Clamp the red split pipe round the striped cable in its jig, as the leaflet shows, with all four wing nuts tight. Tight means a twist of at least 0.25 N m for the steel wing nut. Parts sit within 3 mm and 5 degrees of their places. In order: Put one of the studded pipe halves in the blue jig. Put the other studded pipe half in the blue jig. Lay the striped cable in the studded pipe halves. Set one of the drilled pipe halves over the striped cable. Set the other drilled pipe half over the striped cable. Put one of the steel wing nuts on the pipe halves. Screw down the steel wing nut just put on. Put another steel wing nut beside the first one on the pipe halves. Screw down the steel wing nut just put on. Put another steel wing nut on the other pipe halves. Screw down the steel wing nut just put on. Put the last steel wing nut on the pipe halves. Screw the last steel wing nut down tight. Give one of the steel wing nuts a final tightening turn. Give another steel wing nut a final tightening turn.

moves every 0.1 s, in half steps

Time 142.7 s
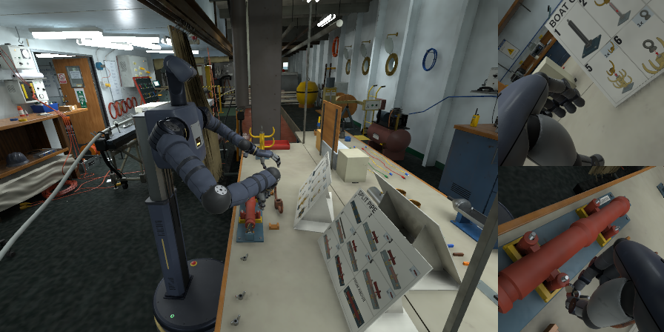C522 R511651499504600498465503593002t517536624i517560625m507545563r490543556l478542551e472595418 L532639592540591505411538524064t515492624i520414625m504414625r488413621l473412610e441585656

R499512530503490508500
R499510510501496504500
R499502501
R500500500
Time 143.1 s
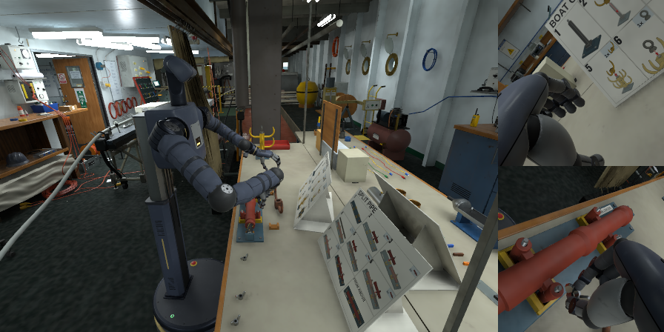C522 R511653503499600499460500592002t517536624i517560625m507545563r490543556l478542551e475596422 L532639592540591505411538524064t515492624i520414625m504414625r488413621l473412610e441585656

hold
R500500500
R494502500
R490502499t500512496i501488496
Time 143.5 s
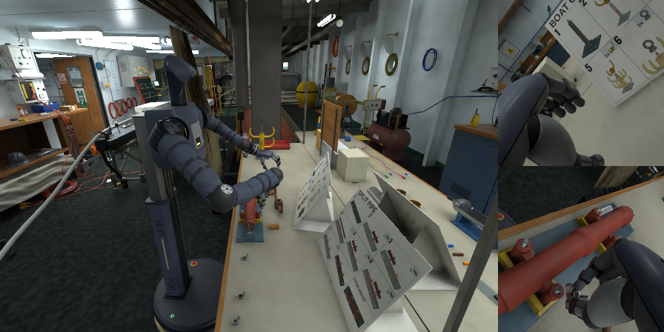C522 R510653503500600499460500592002t517536624i517560625m507545563r490543556l478542551e475596422 L532639592540591505411538524064t515492624i520414625m504414625r488413621l473412610e441585656

R489502497
R489504497501500499500
R489504500e496498493
R489502500e499496493
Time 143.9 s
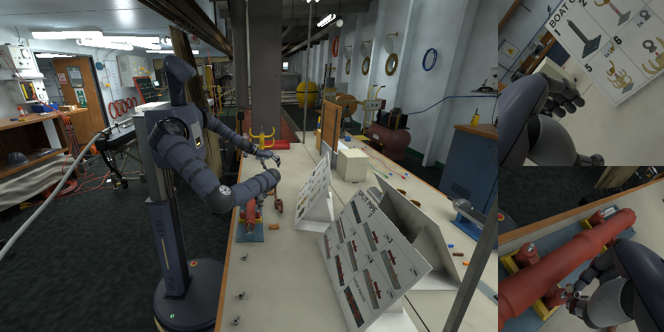C522 R508654503500600500460500592002t516536624i516560625m507545563r490543556l478542551e473597420 L532639592540591505411538524064t515492624i520414625m504414625r488413621l473412610e441585656

R493504499
R496508499
R499510499
R500510500
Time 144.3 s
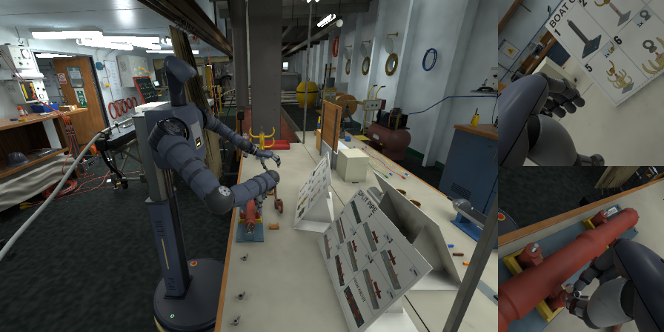C522 R507656503500600500460500592002t516536624i516560625m507545563r490543556l478542551e473597420 L532639592540591505411538524064t515492624i520414625m504414625r488413621l473412610e441585656

R500510500
R500510500
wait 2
Rt500509497i502491497
Rt500503499i501497499
Rt500499500i500501500
Rt500498500i499502500
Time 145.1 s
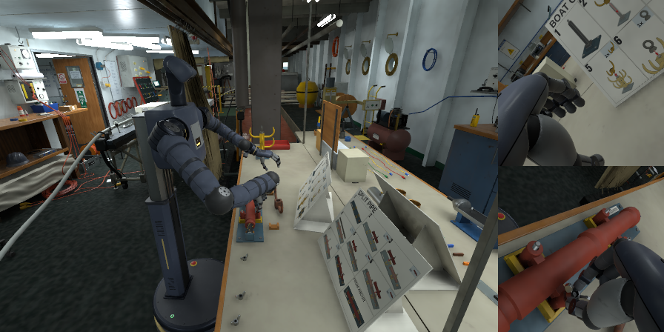C522 R507657503500600500460500592003t517535625i516561625m507545563r490543556l478542551e473598420 L532639592540591505411538524064t515492624i520414625m504414625r488413621l473412610e441585656

Rt500497500i499503500
Rt499496500i499504500
Rt499488500i500512500m500499505r500498504l500498504
Rt499487500i500511500m500499504r500499504l500499503
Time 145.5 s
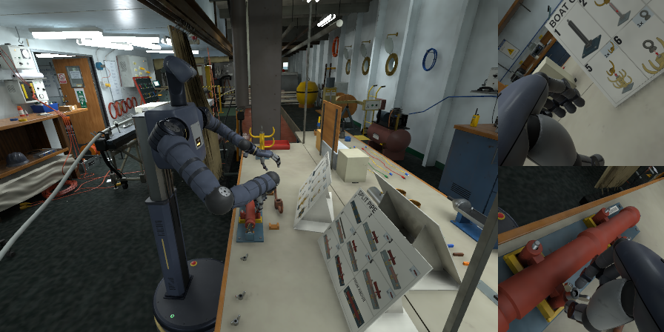C522 R507657503500600500460500592011t516529625i515566625m507544564r490542557l478541551e473598420 L532639592540591505411538524064t515492624i520414625m504414625r488413621l473412610e441585656

Rt499490500i500508500m500499508r500498507l501498506
Rm500500506l501500503
Rm500500506r500500504l500500503
Rr500500502l500500502
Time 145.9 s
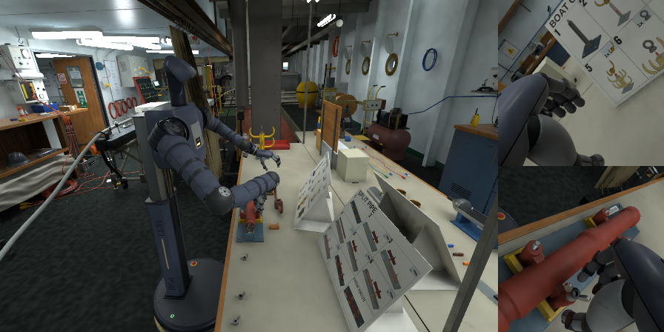C522 R507657503500600500460500592024t515520625i515574625m507543572r490541563l478540557e473598420 L532639592540591505411538524064t515492624i520414625m504414625r488413621l473412610e441585656

Rm500500502r500500502
R497492497496500499500
R503486494490500496500r500500502l501500501
R523490492
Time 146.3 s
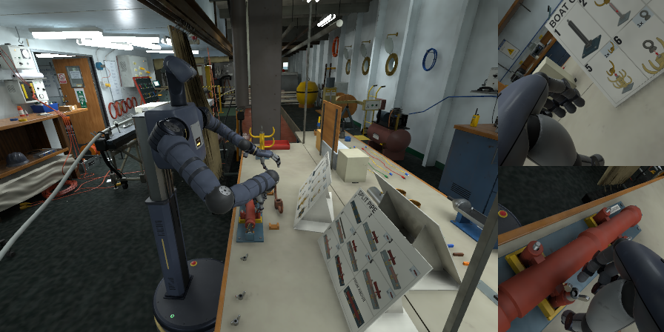C522 R507656502502600496460504592024t515519625i515574625m507543574r490541565l478540558e473596420 L532639592540591505411538524064t515492624i520414625m504414625r488413621l473412610e441585656

R540496492
R538500476l500499501
R524500459
R500500452
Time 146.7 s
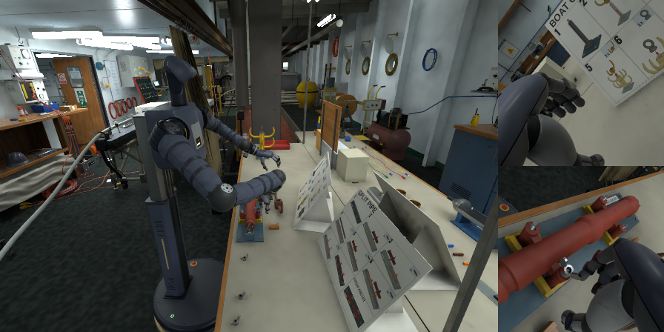C522 R514655497502600496460505592026t515519625i515577626m507543574r490541566l479539560e475595420 L532639592540591505411538524064t515492624i520414625m504414625r488413621l473412610e441585656

R475502458
R459502476i501496500
R451502499i501495500
R456502524e494500497
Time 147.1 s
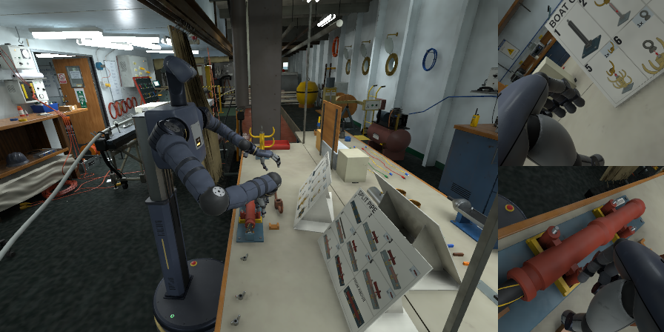C522 R507655492502600496461505592024t515519625i515572625m507543574r490541566l479539560e469595414 L532639592540591505411538524064t515492624i520414625m504414625r488413621l473412610e441585656

R473502544i501500500
R501500549500498500500i500503500
R524500544i500505500
R542500523i499506500
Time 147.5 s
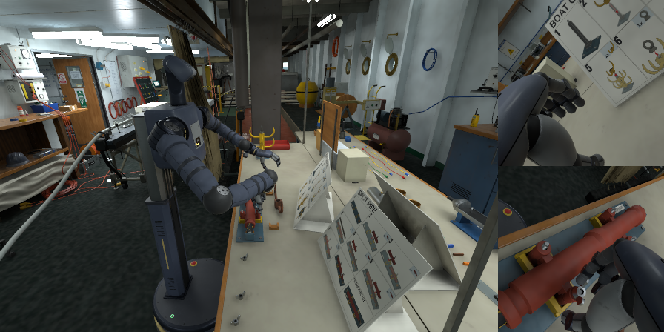C522 R506656500502600495460505591022t515519625i516570625m507543574r490541566l479539560e473596419 L532639592540591505411538524064t515492624i520414625m504414625r488413621l473412610e441585656

R548500500i499506500
R540500475i499504500
R524500456i499500500
R499500451
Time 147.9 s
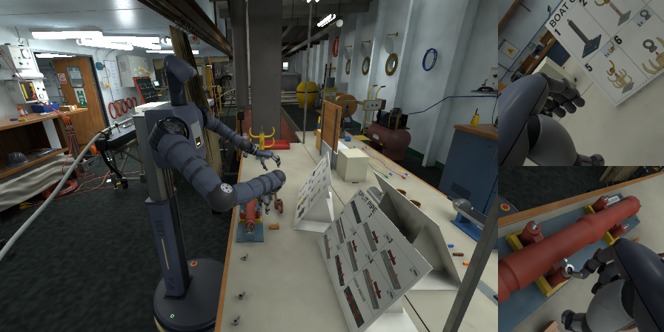C522 R514656497502600496459505591027t515519625i515580625m507543574r490541566l479539560e474595420 L532639592540591505411538524064t515492624i520414625m504414625r488413621l473412610e440585656

R473500459i500495500
R456502479i500493500
R451502501i501492500
R458502525
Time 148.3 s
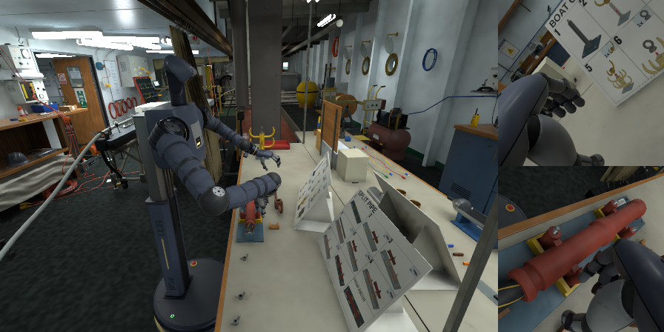C522 R507656492503600496460505592024t515519625i514572625m507543574r490541566l479539560e469595414 L532639592540591505411538524064t515492624i520414625m504414625r488413621l473412610e440585656

R475502545i501499500e514506517
R501502549i501503501
R527500541
R542500520i500506501
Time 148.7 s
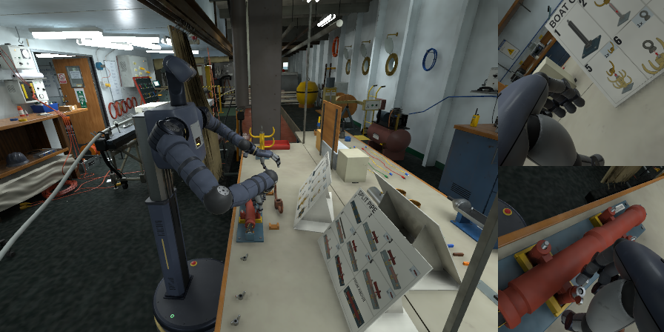C522 R507656500502600495460505591022t515519625i516570625m507543574r490541566l479539560e473596419 L532639592540591505411538524064t515492624i520414625m504414625r488413621l473412610e441585656

R548500497i499506500
R540500472
R521500456i499500499
R494500452i499497499
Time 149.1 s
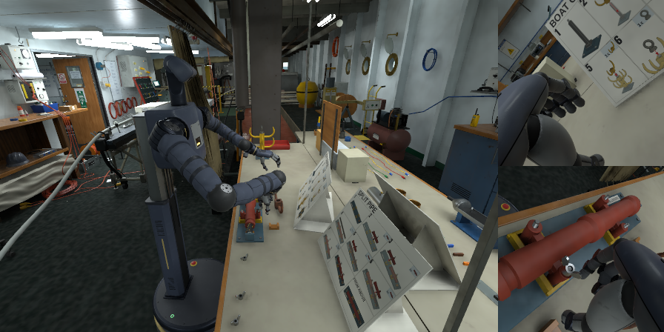C522 R514656496502600496459505591027t515519625i515580626m507543574r490541566l479539560e474595420 L532639592540591505411538524064t515492624i520414625m504414625r488413621l473412610e440585656

R472500460i500495500
R456502482i501493500
R449502506i502493500
R458502528i502495500
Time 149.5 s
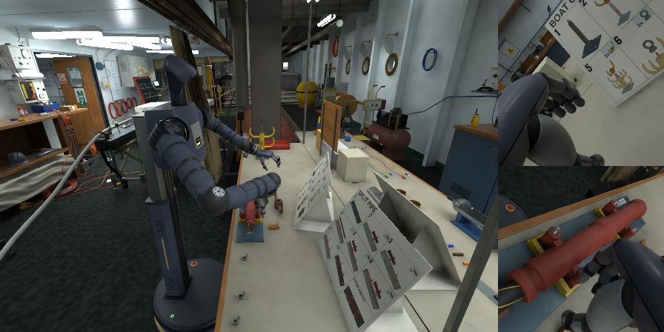C522 R507656492503600496460505592023t515519625i515572625m507543574r490541566l479539560e469595414 L532639592540591505411538524064t515492624i520414625m504414625r488413621l473412610e441585656

R477502545i501500500
R506502548i500503500e528504531
R528502540i499505501
R542500517i499506501
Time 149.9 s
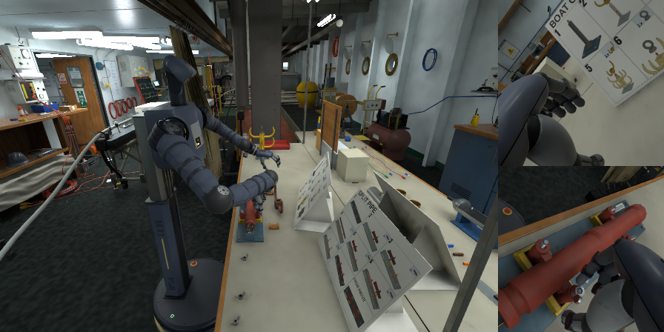C522 R507657501502600495460505591022t515519625i516569625m507543574r490541566l479539560e473596420 L532639592540591505411538524064t515492624i520414625m504414625r488413621l473412610e441585656

R548498494i498507501
R537500469
R518500453
R492500452i500497499
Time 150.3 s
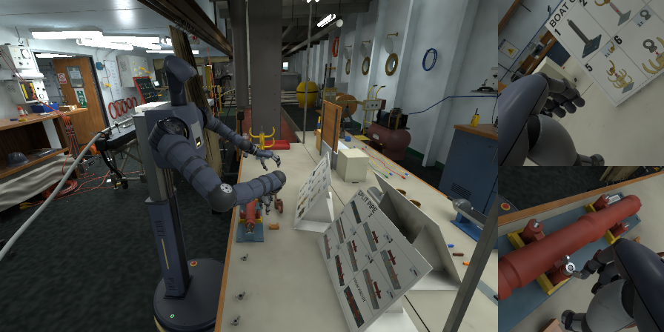C522 R514656496502600496460505591027t515519625i514580626m507543574r490541566l479539560e474595420 L532639592540591505411538524064t515492624i520414625m504414625r488413621l473412610e440585656

R469502463i501495499
R453502484i501493499
R449502508
R462502533i502497500
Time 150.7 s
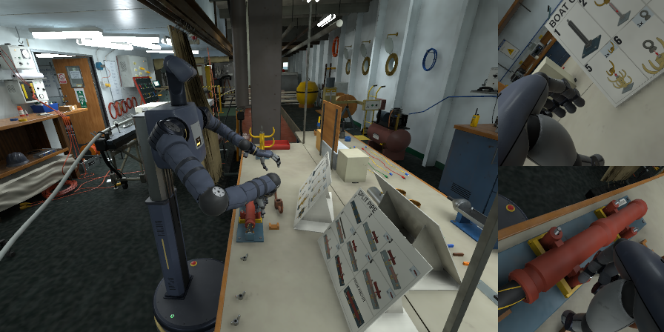C522 R507656492503600496460505592023t515519625i514572624m507543574r490541566l479539560e469595414 L532639592540591505411538524064t515492624i520414625m504414625r488413621l473412610e441585656

R480502548
R508502548i501503501
R531500537i500505501
R540500511i499505501
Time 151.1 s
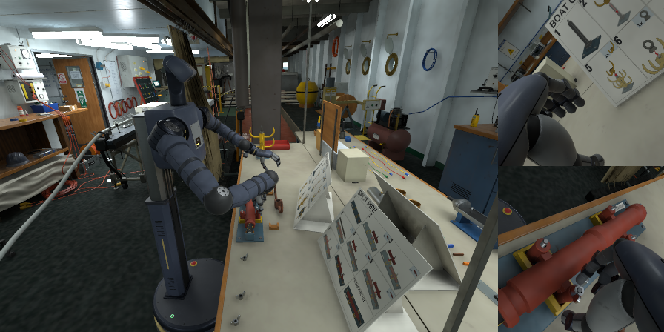C522 R507657501502600495459505591023t515519625i517570625m507543574r490541566l479539560e473597420 L532639592540591505411538524064t515492624i520414625m504414625r488413621l473412610e441585656

R537498489i498505501
R524490484
R510482493e507484493
R497474503
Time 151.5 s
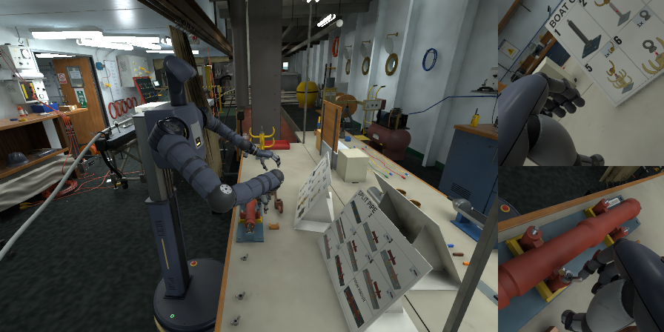C522 R512655499502600496459505591027t515519625i515579626m507543574r490541566l479539560e475595421 L532639592540591505411538524064t515492624i520414625m504414625r488413621l473412610e440585656

R489472508i500495500
R484478513
R484488513i500499500
R490496507
